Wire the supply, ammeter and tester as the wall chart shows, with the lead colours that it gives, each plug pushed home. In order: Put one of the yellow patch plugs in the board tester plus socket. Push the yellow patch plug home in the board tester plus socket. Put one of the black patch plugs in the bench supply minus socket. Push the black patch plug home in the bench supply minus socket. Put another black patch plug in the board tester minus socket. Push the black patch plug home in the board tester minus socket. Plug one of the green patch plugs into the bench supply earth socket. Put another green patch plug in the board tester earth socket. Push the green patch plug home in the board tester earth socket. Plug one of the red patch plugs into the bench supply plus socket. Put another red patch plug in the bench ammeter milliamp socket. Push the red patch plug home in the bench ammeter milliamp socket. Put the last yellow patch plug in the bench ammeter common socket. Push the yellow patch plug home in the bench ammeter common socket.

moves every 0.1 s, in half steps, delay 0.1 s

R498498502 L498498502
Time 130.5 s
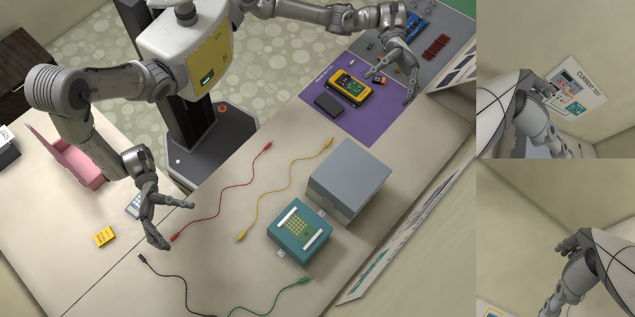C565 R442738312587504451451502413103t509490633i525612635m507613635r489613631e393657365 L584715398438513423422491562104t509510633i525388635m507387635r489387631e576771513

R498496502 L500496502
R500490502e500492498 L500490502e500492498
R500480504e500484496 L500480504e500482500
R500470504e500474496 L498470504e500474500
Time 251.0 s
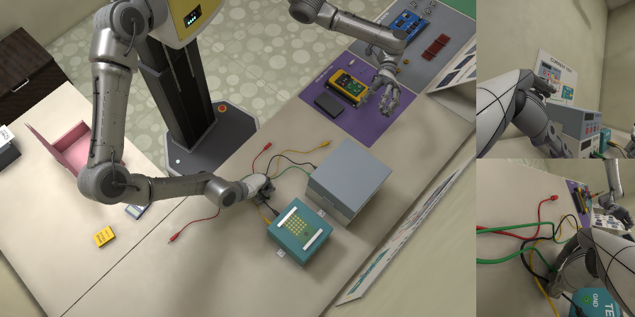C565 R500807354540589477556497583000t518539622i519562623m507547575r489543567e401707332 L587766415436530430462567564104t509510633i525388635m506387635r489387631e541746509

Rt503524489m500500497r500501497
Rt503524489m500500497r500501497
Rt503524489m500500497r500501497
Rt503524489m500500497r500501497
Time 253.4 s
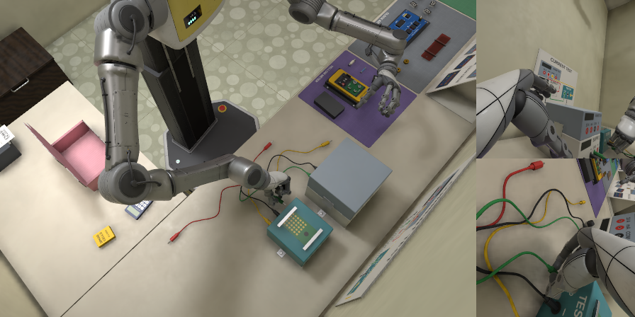C565 R511800348517586452569524568000t518539623i519562623m507549567r489547560e414706331 L587766415436530430462567564104t509510633i525388635m506387635r489387631e541746509

R509500491
R509498493
R507498493
R507498493
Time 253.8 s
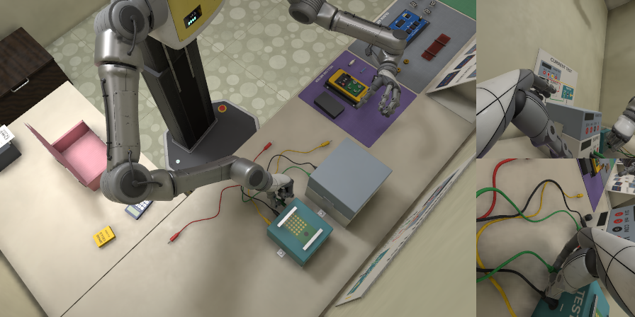C565 R514800346517585451572524566000t518539623i519562623m507549567r489547560e414708332 L587766415436530430462567564104t509510633i525388635m506387635r489387631e541746509

R507498493
R507498495t502514494i502487493
Rt503516493i503485492m500500501
R502498496t503519492i504483491
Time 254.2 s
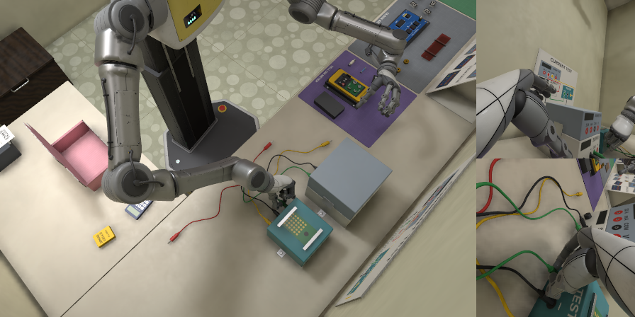C565 R515800345517585451572523566000t518539622i519562623m507549567r489547560e416708332 L587766415436530430462567564104t509510633i525388635m506387635r489387631e541746509

Rt503521490i504481488
Rt504524489i505479487
Rt503521490i504481488
Rt501509497i501491496
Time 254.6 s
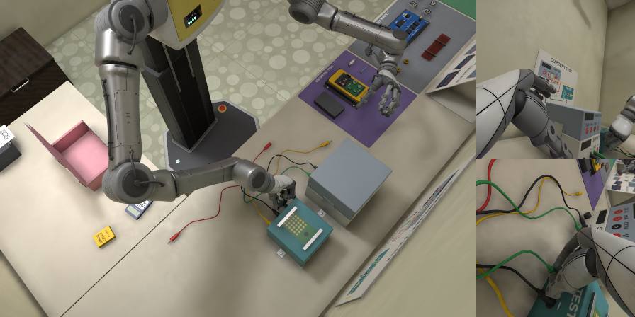C565 R515800344517585451572523566000t518539622i519562623m507549568r489547560e416708332 L587766415436530430462567564104t509510633i525388635m506387635r489387631e541746509

Rt500499500i499500500
Ri500501500
Rt500499500
Rt500499500i500501500
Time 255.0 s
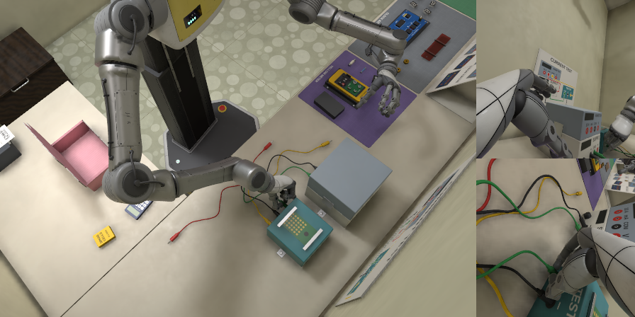C565 R515800344517585451572523566002t518538623i519563624m507549568r489547560e416708332 L587766415436530430462567564104t509510633i525388635m506387635r489387631e541746509

Rt500498500i500502500
Rt499495500i499505500
Rt500496500i499505500
Ri499502500m500499503r500498503
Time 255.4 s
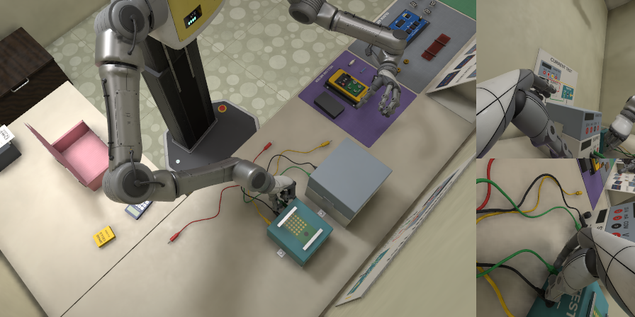C565 R515800344517585450572524566007t517534623i518567624m507549568r489547560e416708331 L587766415436530430462567564104t509510633i525388635m506387635r489387631e541746509

Rm500498507r500497507
R493502505493494493500m500498508r500497507
R489504511481484484500t500502500i500499500m499499509r500499508
R487504511483484486500t501505500i501496500
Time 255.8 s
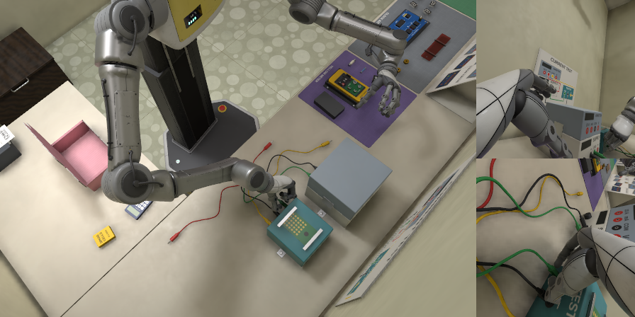C565 R515800344521583448571524567008t517533623i518568624m507547576r489544567e415709332 L587766415436530430462567564104t509510633i525388635m506387635r489387631e541746509

Rt501506500i501495500r500500503
Rt501506500i501495500m500501501
Rt501506500i500495500
R500500502t501507497i501493496m500500499r500500499
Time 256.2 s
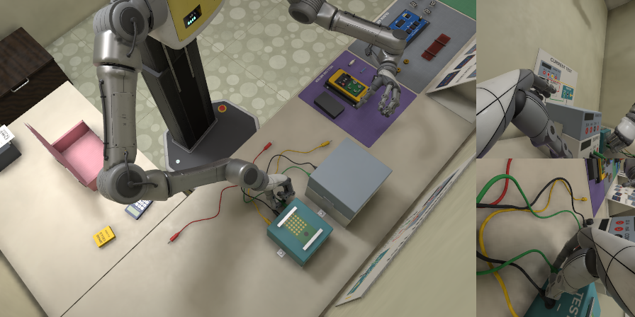C565 R514800345528579445568524569001t518539623i519564624m506547580r489544572e410712334 L587766415436530430462567564104t509510633i525388635m506387635r489387631e541746509

Rt502516493i503484491m500500497r500500497
Rt503524488i505477485m500500496
Rt503524488r500500497
Rt503525488m500500497r500500497
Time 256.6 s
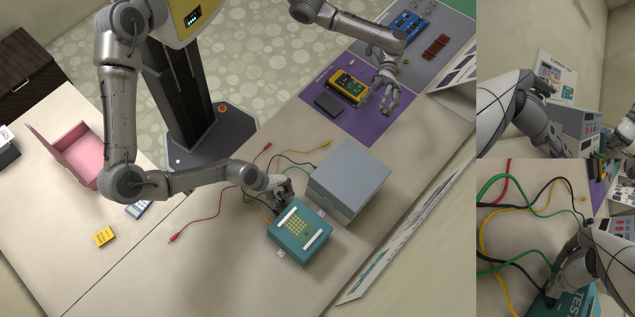C565 R514800345528579445568524569000t518539622i519562623m507547577r489544569e410712334 L587766414436530430462567564104t509510633i525388635m506387635r489387631e541746509

Rt503525488m500500497r500500497
Rt503525488m500500497r500500497
Rt503525488m500500497r500501497
Rt503525487m500500497r500501497
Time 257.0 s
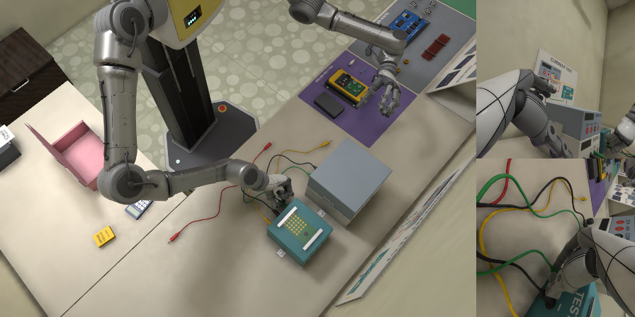C565 R514800345528579445568524569000t518539622i519562623m507547573r489544565e410712334 L587766415436530430462567564104t509510633i525388635m506387635r489387631e541746509

R500496504t503525487i505478487m500500497r500501497
R504494504t503525487m500501497
R506494499t503525487r500501498
R513494493t503525488m500501498
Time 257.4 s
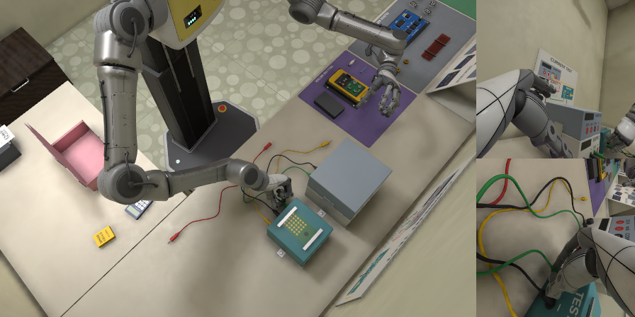C565 R514800345527579445568524569000t518539622i519562623m507548569r489545561e410712334 L587766414436530430462567564104t509510633i525388635m506387635r489387631e541746509

R517496490t503525488m500501499r500502499
R519496486t503525488
R517494486t503525488
Rt503525488
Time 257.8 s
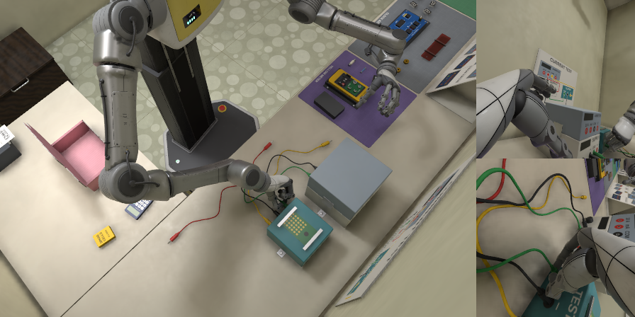C565 R516800344527579445568524569000t518539622i519562622m507549568r489547560e412712334 L587766415436530430462567564104t509510633i525388635m506387635r489387631e541746509

R511496493t503525488
R511496493498500498500t503525488
Rt503526488
Rt503526488
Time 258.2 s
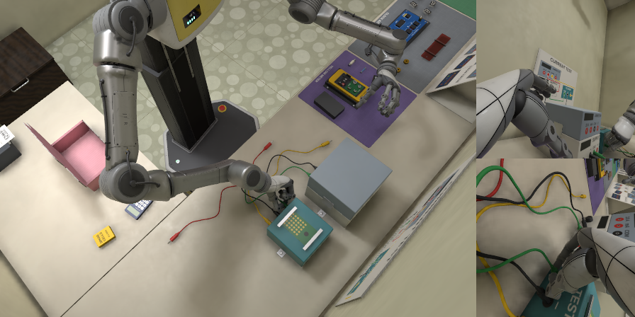C565 R516800344527579445568524569000t518539622i519562622m507549568r489547560e412712334 L587766415436530430462567564104t509510633i525388635m506387635r489387631e541746509

R511496493t503525488
R504496496t503526488
R498498502t503526488
R496498504t503525488
R495498506t502522490i504481489
Rt501509496i502492496
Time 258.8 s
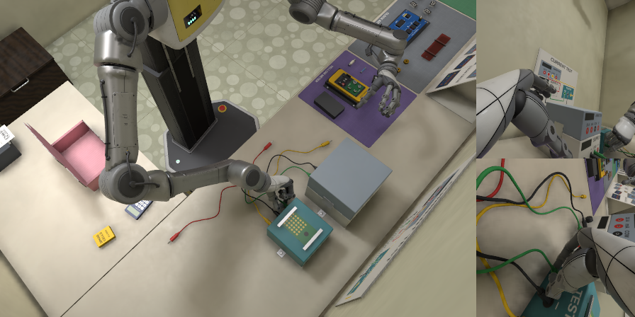C565 R515800344528579445568524569000t518539622i519562623m507549568r489547560e411712334 L587766414436530430462567564104t509510633i525388635m506387635r489387631e541746509

Rt500500499i500499500
Rt500499500i500501500
hold
Rt500499500i500501499
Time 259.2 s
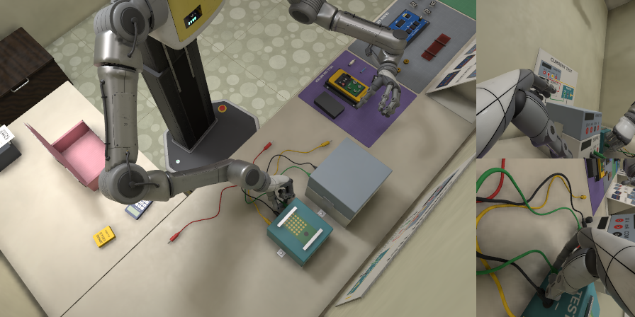C565 R515800344528579445568524569002t517537622i519563623m507549568r489547560e411713334 L587766415436530430462567564104t509510633i525388635m506387635r489387631e541746509

Rt500498500i500502500
Rt499494500i499506500m500499502r500499502
Ri499506500m500499506r500497506
Rm500500506r500497507
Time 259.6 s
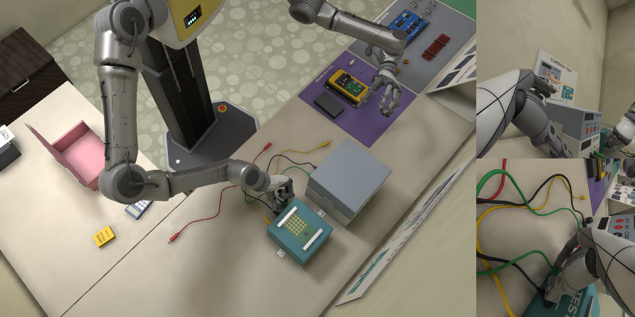C565 R515800344528579445568524569008t517533623i518568623m507548569r489546561e411713334 L587766415436530430462567564104t509510633i525388635m506387635r489387631e541746509

Rt500499500i500501501m500500507r500498507
R498482504m500500506r500499505
R493464505t500501500i500500501m500499506r500500504
R485456515i500499500m500500502
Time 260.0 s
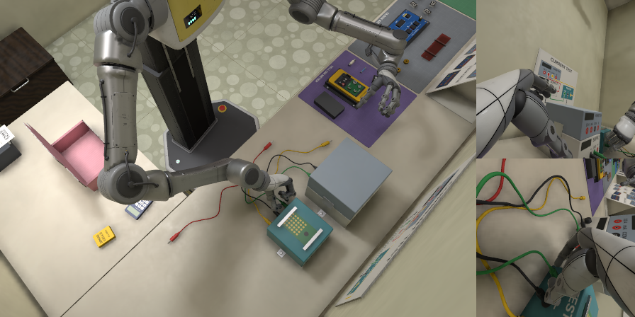C565 R515798345528579445568524569011t516531623i518570624m507548578r489543570e411712334 L587766415436530430462567564104t509510633i525388635m506387635r489387631e541746509

R475460528m500500502e487474489
R478474524m500500501
R489490511
hold
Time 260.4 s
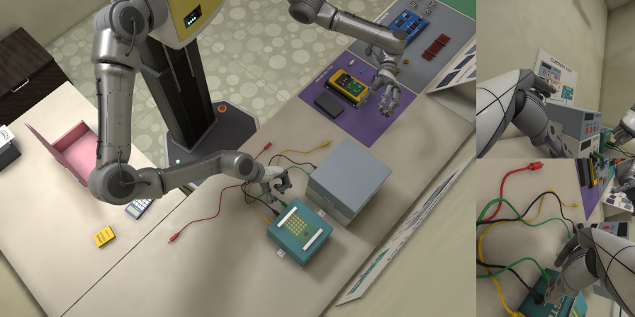C565 R511791348528578445568524569010t517532623i518570624m507547580r489544572e407707331 L587766415436530430462567564104t509510633i525388635m506387635r489387631e541746509

hold
R500498502
Re515484491
Re530466485
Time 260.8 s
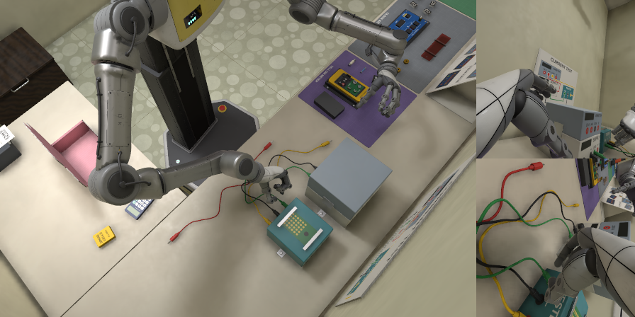C565 R511792348528579445568524569010t517532623i518570624m507547580r489544572e407707331 L587766414436530430462567564104t509510633i525388635m506387635r489387631e541746509

Re538456481
Re540452482
Re542458486
Re535464489
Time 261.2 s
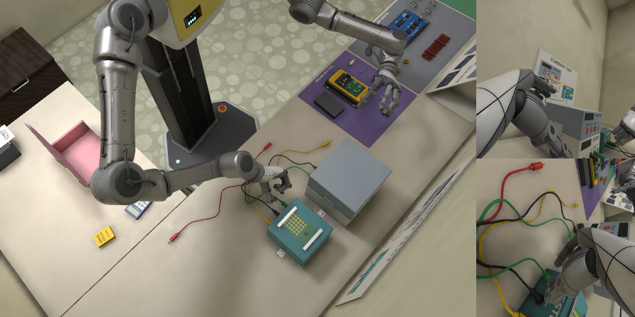C565 R511792348528578444568524569010t517532623i518570624m507547580r489544572e413699328 L587766415436530430462567564104t509510633i525388635m506387635r489387631e541746509

hold
hold
R494490518512518505500
R491482531521538508500
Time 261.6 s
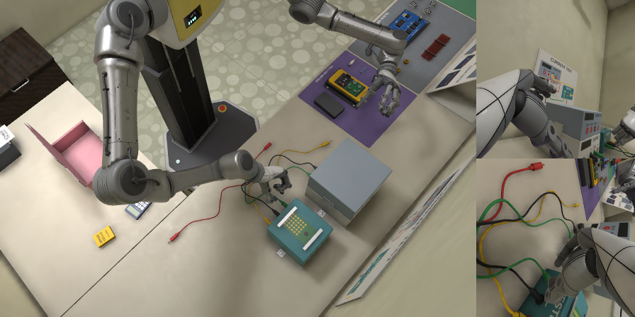C565 R511792349527579445569524568010t517532623i518570624m507547580r489544572e417695327 L587766415436530430462567564104t509510633i525388635m506387635r489387631e541746509

R488478539525546508500
R488478541527548509500
R488482541528548507500
R486486541528546503500e500514504
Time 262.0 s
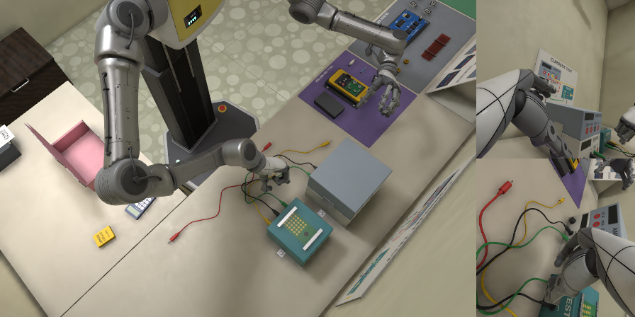C565 R508788357505590456587517546010t517532623i518570624m507547580r489544572e418694327 L587766415436530430462567564104t509510633i525388635m506387635r489387631e541746509

R486490541528546501500
R484492541528546499500
R484494541528546497500
R484496543529546495500
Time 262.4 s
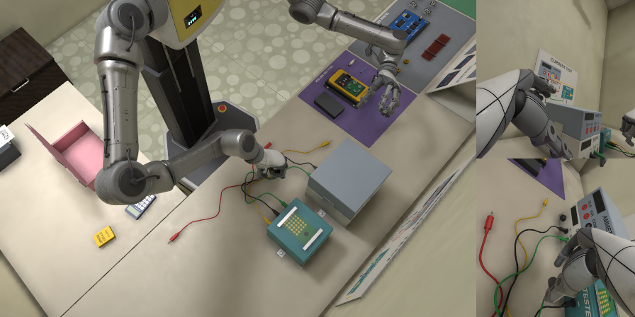C565 R504787366494597476598511518010t517532623i518570624m507547580r489544572e416699328 L587766415436530430462567564104t509510633i525388635m506387635r489387631e541747509

R484498543529546493500
R482500543529544493500
R480502542529544491500e464544523
R480504542527546490500
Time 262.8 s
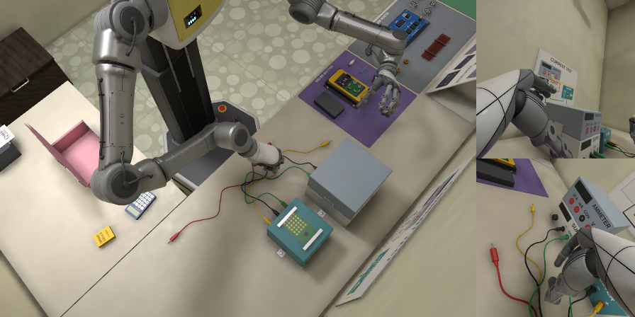C565 R501786375494600499599506487010t517532623i518570624m507547580r489544572e409707332 L587766415436530430462567564104t509510633i525388635m506387635r489387631e541747509

R482508543527546488500
R482510543525544486500
R480514542524544482500
R480516544522544480500e442570563
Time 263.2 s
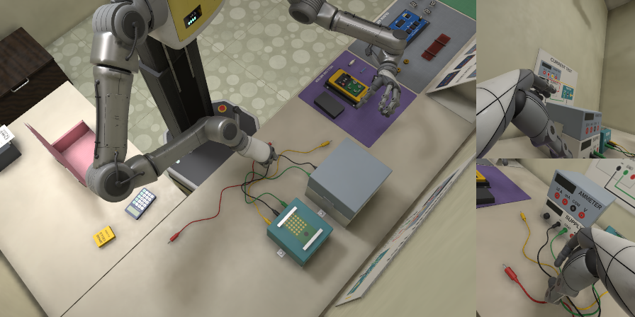C565 R498788384506598519590503456010t517532623i518570624m507547580r489544572e400719338 L587766415436530430462567564104t509510633i525388635m506387635r489387631e541746509

R480520540520542480500e445568567
R485518535518538482500
R490514525511526487500
R495508516505514492500
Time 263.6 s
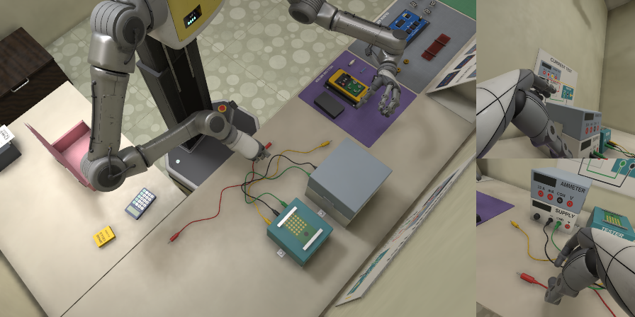C565 R496791392525592529574501433010t517532623i518570624m507547580r489544572e388732352 L587766415436530430462567564104t509510633i525388635m506387635r489387631e541746509

R497504508502506496500
hold
hold
hold
hold
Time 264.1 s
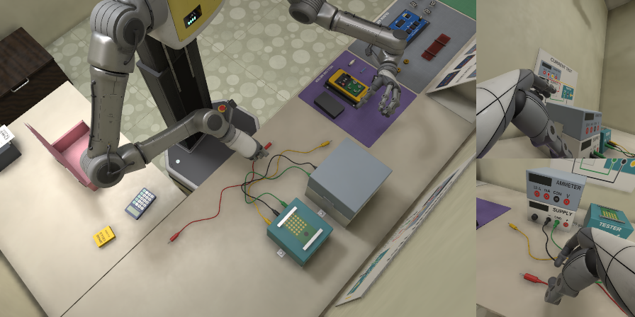C565 R495792394529591529571500430010t517532623i518570624m507547580r489544572e385736356 L587766415436530430462567564104t509510633i525388635m506387635r489387631e541746509

hold
R496500502
hold
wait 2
R516520518
